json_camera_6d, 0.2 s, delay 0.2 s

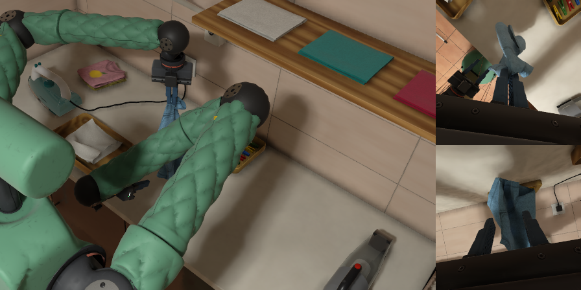R -243 105 1574, 51 -10 86, -78 -48 41, 45. L -135 -134 1495, -8 73 68, 100 8 2, 4. Base. Camera 1340, 8 -73 -68
{"right": {"position": [-0.243, 0.105, 1.574], "rotation": [-0.368, 0.874, 0.318, -0.779, -0.476, 0.408], "gripper": 0.045}, "left": {"position": [-0.135, -0.134, 1.495], "rotation": [0.041, -0.679, 0.733, 0.996, 0.085, 0.023], "gripper": 0.004}, "base": [0.000, 0.000, 0.000]}

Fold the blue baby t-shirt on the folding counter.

{"right": {"position": [-0.235, 0.110, 1.569], "rotation": [-0.369, 0.873, 0.318, -0.778, -0.477, 0.408], "gripper": 0.045}, "left": {"position": [-0.129, -0.128, 1.488], "rotation": [0.284, -0.635, 0.719, 0.956, 0.249, -0.158], "gripper": 0.006}, "base": [0.000, 0.000, 0.000]}
